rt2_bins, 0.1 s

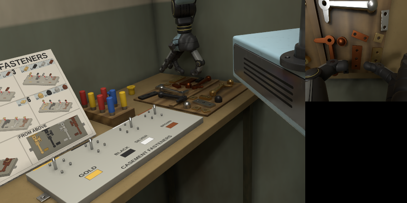R 842 221 50, 0 0 -100, 74 67 0, 36, tips 0 -31 158, 30 123 159, 0 28 160, -30 124 157. Base. Camera -372 403 401, 94 -1 -35, -6 -99 -11

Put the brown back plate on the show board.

0 130 128 121 128 128 129 195 128 128 128 128 128 128 128 128 128 128 128 128 128 128 128
